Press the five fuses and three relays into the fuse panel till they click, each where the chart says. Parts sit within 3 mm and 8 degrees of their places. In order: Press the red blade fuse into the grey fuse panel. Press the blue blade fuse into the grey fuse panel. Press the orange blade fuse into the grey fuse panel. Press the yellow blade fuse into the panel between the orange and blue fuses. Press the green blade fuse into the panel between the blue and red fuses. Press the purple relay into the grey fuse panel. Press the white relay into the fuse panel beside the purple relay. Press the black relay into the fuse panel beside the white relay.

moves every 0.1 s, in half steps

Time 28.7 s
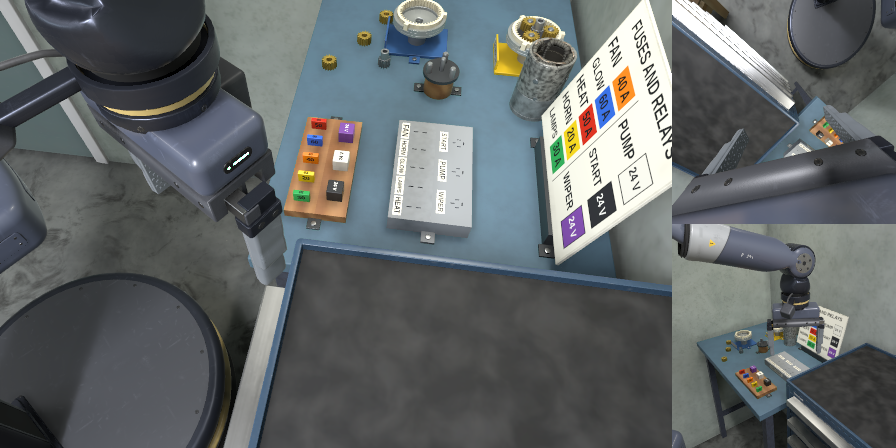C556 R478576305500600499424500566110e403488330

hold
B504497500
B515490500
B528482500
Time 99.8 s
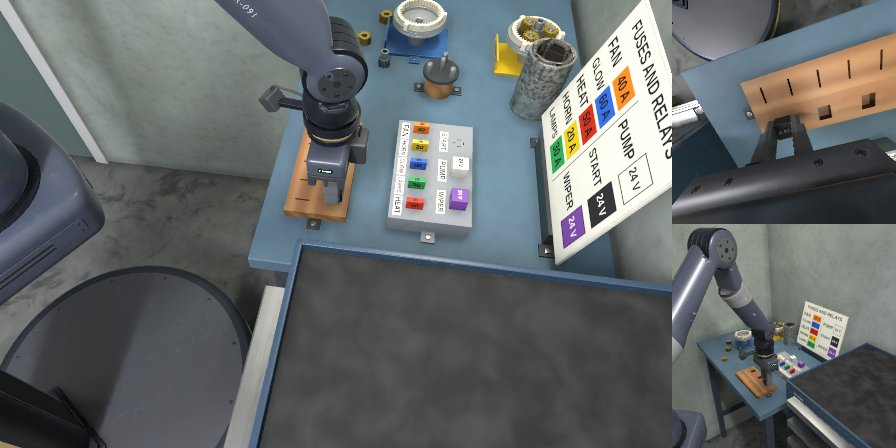C556 R500645363500600499514501599022e457513357

R500488500
R500474500
R504460502
R514452507
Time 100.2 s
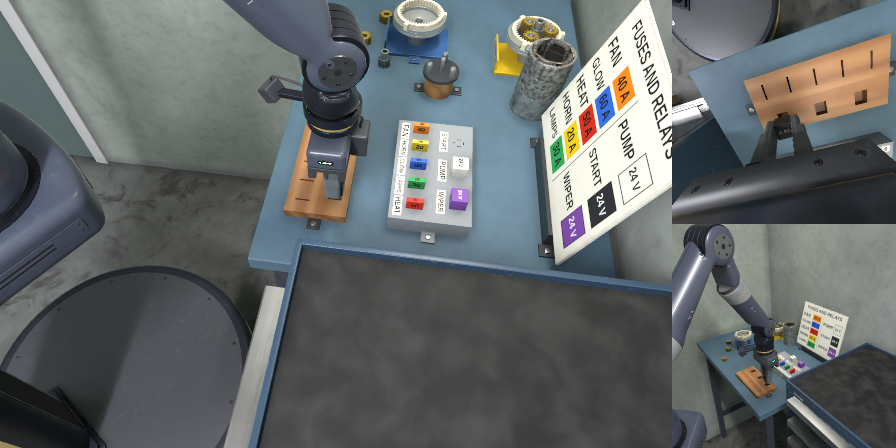C556 R500640364500600499515501599022e455510356

R535456518
R558468527
R575482535
R586492540
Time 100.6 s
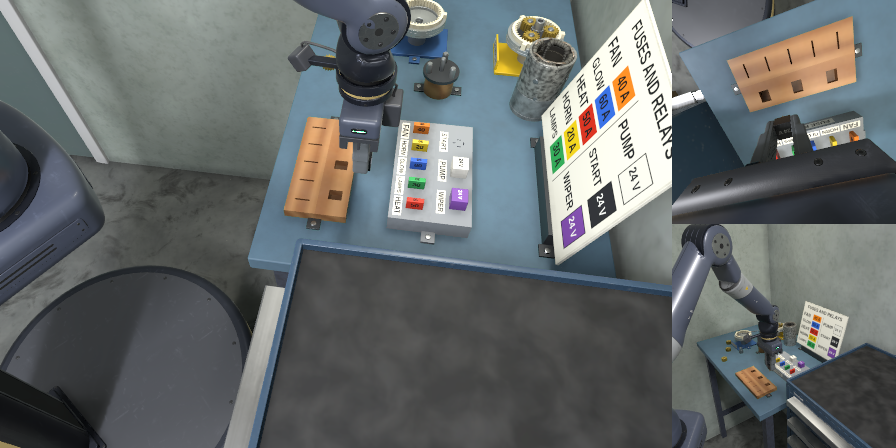C556 R512632369500600499515501599022e456512358

R590498544
R590500544
R589500542
R588500540
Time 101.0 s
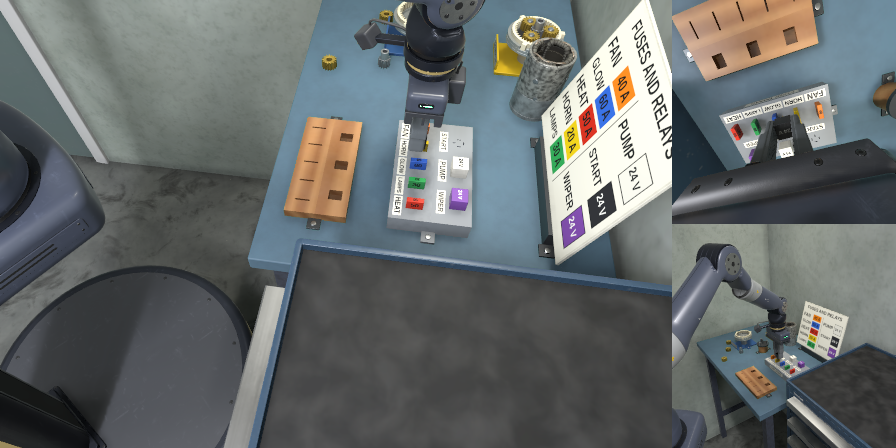C556 R532632378499600499515501599022e465525363

R578506535
R562512529
R541520519
R520522509
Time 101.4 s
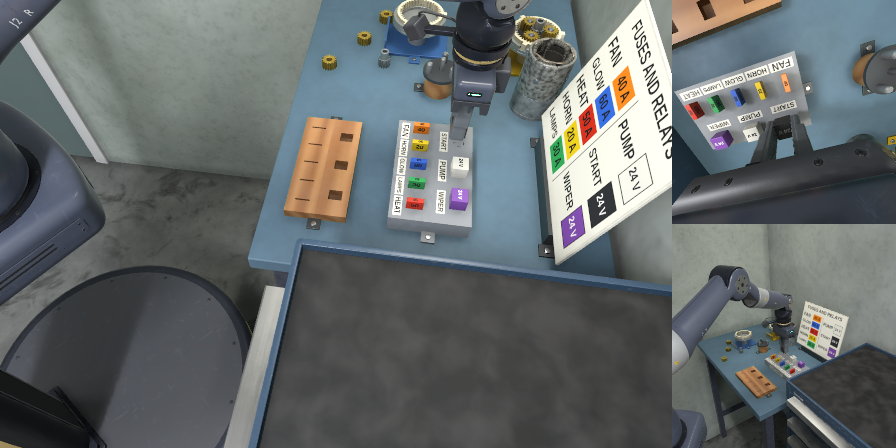C556 R546635385499600499515501599022e472540367

R507514503
hold
hold
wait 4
R499502498
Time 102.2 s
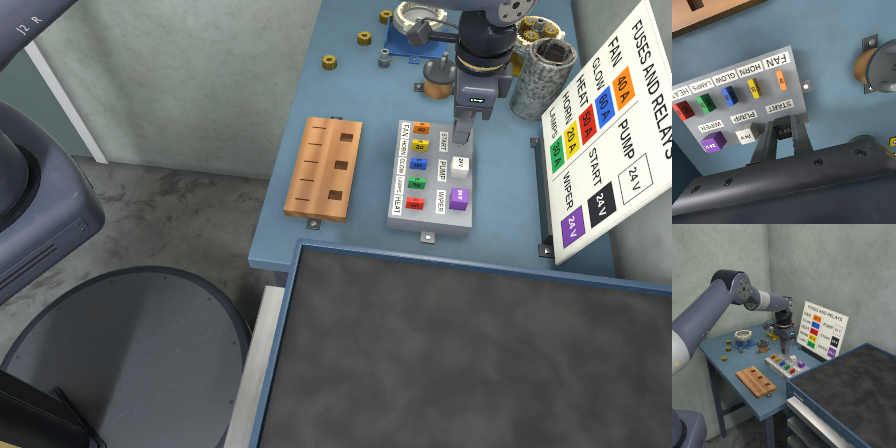C556 R547637385500600499515501599022e473542367

R499504498
R501506497
R502508496
R501514497
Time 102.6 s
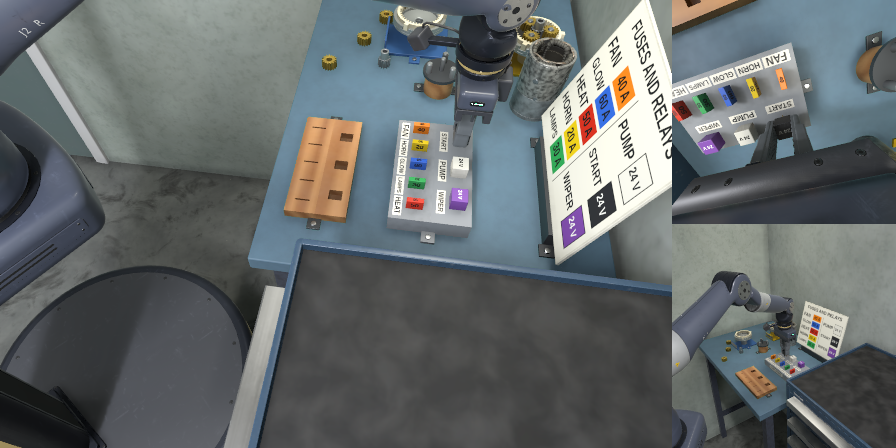C556 R547639385500600499515501599022e474543367

R499516498
R500516500
hold
hold
